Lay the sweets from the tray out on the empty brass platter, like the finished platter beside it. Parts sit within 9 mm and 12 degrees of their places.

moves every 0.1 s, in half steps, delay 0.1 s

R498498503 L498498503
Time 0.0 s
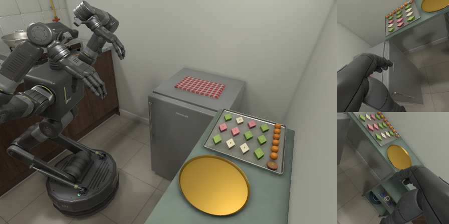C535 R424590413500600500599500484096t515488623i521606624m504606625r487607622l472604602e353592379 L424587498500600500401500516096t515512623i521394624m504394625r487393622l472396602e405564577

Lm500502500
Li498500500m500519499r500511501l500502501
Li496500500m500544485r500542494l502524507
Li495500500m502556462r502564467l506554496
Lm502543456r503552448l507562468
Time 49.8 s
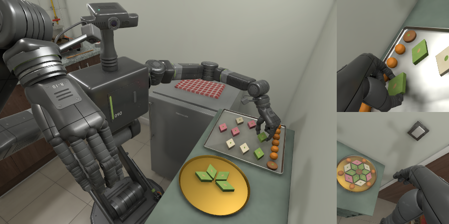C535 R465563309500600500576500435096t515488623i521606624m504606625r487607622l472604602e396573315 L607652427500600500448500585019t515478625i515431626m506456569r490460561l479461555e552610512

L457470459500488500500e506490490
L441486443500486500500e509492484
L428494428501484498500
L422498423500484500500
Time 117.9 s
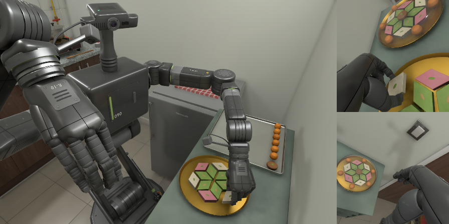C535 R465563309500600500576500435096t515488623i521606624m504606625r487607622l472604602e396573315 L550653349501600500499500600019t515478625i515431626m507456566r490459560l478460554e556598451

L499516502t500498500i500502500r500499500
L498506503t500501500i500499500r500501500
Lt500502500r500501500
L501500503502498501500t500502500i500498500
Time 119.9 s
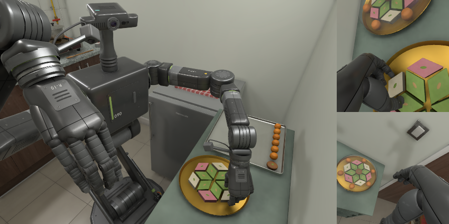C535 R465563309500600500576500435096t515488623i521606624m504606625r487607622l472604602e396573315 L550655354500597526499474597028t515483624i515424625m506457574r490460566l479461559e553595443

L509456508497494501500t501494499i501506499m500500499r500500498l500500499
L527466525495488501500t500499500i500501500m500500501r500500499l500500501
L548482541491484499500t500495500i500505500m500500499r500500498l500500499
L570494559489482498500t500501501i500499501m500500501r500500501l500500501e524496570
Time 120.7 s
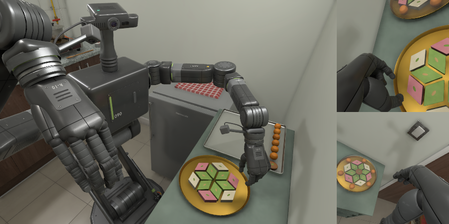C535 R465563309500600500576500435096t515488623i521606624m504606625r487607622l472604602e396573315 L568647367497599516481483597021t515478624i515428625m506457574r490460565l478461559e558591461

L589500574491480499500
L590498573490480497500
L590498573490480497500e501506558
L589498574490480497500e498504559
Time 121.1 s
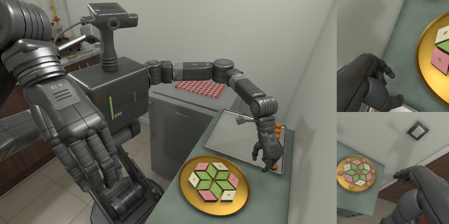C535 R465563309500600500576500435096t515488623i521606624m504606625r487607622l472604602e396573315 L587647382497600509467490594023t515480624i515427625m506457574r490460566l478461560e560594476

L589498574491480495500e497508554
L579500567491480495500e498508540
L569494556493484496500
L542498538495490497500
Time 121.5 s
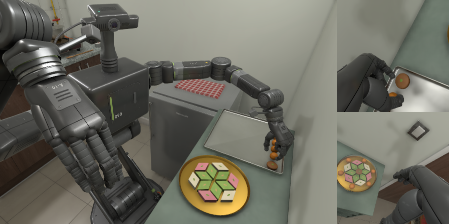C535 R465563309500600500576500435096t515488623i521606624m504606625r487607622l472604602e396574315 L605647396498600502454497589023t515480624i515427625m506457574r490460566l478461560e560595486

L520500518
hold
hold
hold
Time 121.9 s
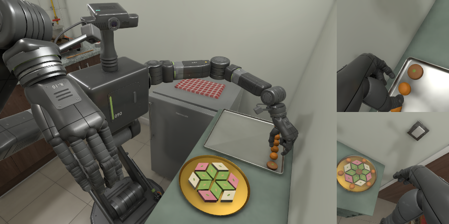C535 R465563309500600500576500435096t515488623i521606624m504606625r487607622l472604602e396573315 L611647401499600500450500587023t515480624i515427625m506457574r490460566l478461560e559596489

hold
hold
L497496501
L496496500
hold
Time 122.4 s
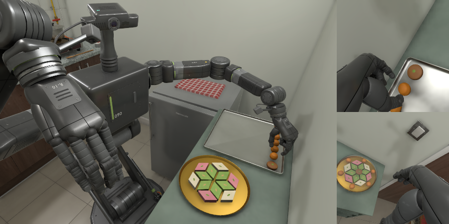C535 R465563309500600500576500435096t515488623i521606624m504606625r487607622l472604602e396573315 L611647401500600500450500587023t515480624i515427625m506457574r490460566l478461560e559596489

hold
L499498502
hold
L499502502
L498518503500498500500
L497536505
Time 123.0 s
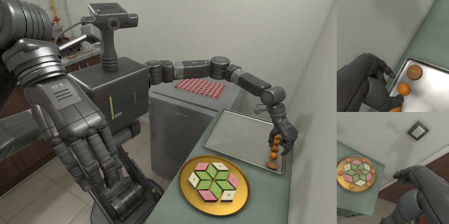C535 R465563309500600500576500435096t515488623i521606624m504606625r487607622l472604602e396573315 L610648401500600500450500587023t515480624i515427625m506457574r490460566l478461560e559596489

L498542503
L499534502t500497500i500503500
L499522502t500495500i500505500
L497510501
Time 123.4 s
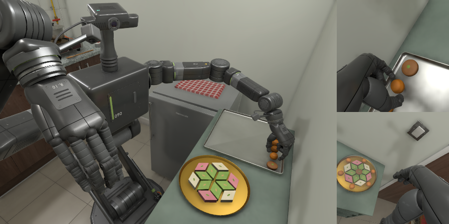C535 R465563309500600500576500435096t515488623i521606624m504606625r487607622l472604602e396573315 L610656401499600500449500586021t515479624i516428626m506457574r490460566l478461560e559599489

Lt500496500i500505500
Lt500496500i500505500
Lt500499500i500502500
Lt500495499i500505499m500500499r500500499l501500498
Li500506498m500500497r500500497l501500497
L499490502t500493498i500507498
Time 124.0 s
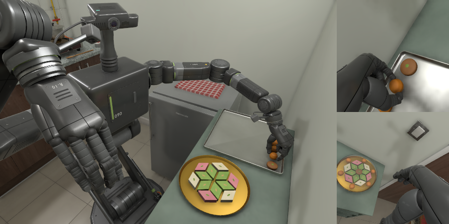C535 R465563309500600500576500435096t515488623i521606624m504606625r487607622l472604602e396573315 L610657401500600500449500586016t515475625i516432626m506457574r490460566l479461560e559600489

L499472502m500500497r500500497l500500497
L494456499m500500497r500500497
L486448496501498498500m500500497l500499498
L467456490501496498500t501494499m500500497r500499498l500499498
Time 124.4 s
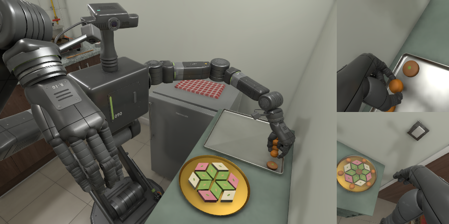C535 R465563309500600500576500435096t515488623i521606624m504606625r487607622l472604602e396573315 L610652401500600500449500586015t515475624i515433625m506457570r490460562l479461556e559598489

L445470480500496500500e498478508
L422488471500494500500e499478502
L407496465500494500500t500493499m500499499r499499499
L396496461500494500500
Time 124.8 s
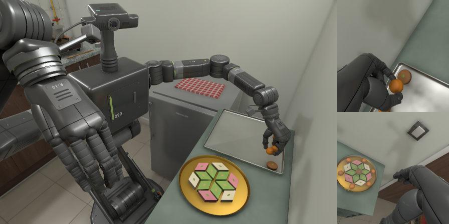C535 R465563309500600500576500435096t515488623i521606624m504606625r487607622l472604602e396574315 L600646397500600500447500585015t515475624i515433625m506457567r490459560l479460554e559594491

L393500461
L395498462499494502500
L396498461499494502500
L405502464500494500500e503490458
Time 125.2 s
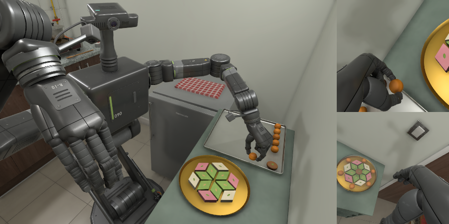C535 R465563309500600500576500435096t515488623i521606624m504606625r487607622l472604602e396573315 L579646389500600500443500582015t515474624i515433625m506456566r490458559l478460554e559593488

L420510470e502490460
L444512481500498500500e502496473
L472508493e502504489
hold
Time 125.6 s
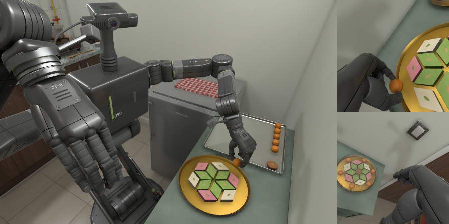C535 R465563309500600500576500435096t515488623i521606624m504606625r487607622l472604602e396573315 L563648382501600500441500581015t515474624i515433625m506456566r490458559l478460554e560591481

L501498503
hold
hold
hold
